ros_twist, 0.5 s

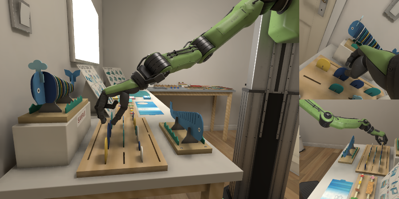R 476 -679 98, 13 -20 -97, 37 -90 24, 14, tips 15 33 124, 24 62 125, 6 61 125, -10 40 66. Base. Camera 904 -457 250, -96 -22 -18, -23 97 3

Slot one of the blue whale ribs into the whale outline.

twist: {linear: {x: 0.000, y: -0.001, z: -0.024}, angular: {x: 0.00, y: 0.00, z: 0.00}}
gripper: {position: 0.014}
thumb: {thumb_x: 0.000, thumb_y: 0.000, thumb_z: 0.000}
index: {index_x: 0.000, index_y: 0.000, index_z: 0.000}
middle: {middle_x: 0.000, middle_y: 0.000, middle_z: 0.000}
ring: {ring_x: 0.000, ring_y: 0.000, ring_z: 0.000}
cmd_vel: {linear: {x: 0.000, y: 0.000}, angular: {z: 0.000}}
